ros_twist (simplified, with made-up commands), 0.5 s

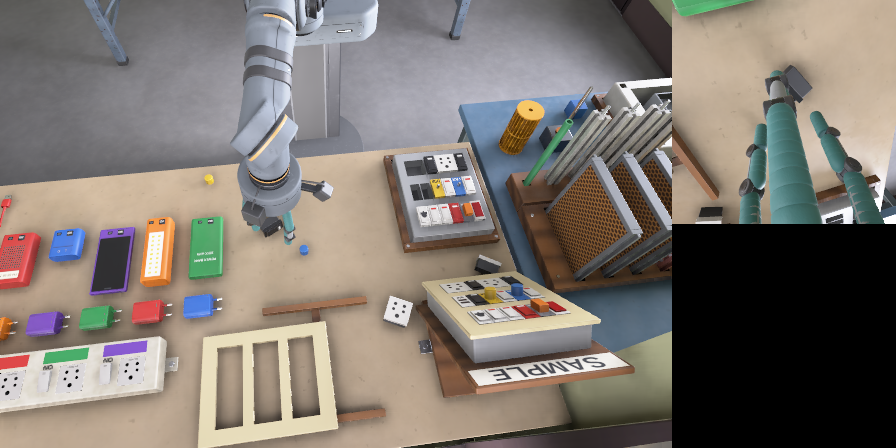R 662 -100 56, -11 -6 -99, -86 -50 12, 66. Base. Camera 1081 -36 773, -49 7 -87, 13 99 1

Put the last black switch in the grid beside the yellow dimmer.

twist: {linear: {x: 0.000, y: -0.005, z: -0.040}, angular: {x: 0.00, y: 0.00, z: -0.03}}
gripper: {position: 0.066}
cmd_vel: {linear: {x: 0.000, y: 0.000}, angular: {z: 0.000}}
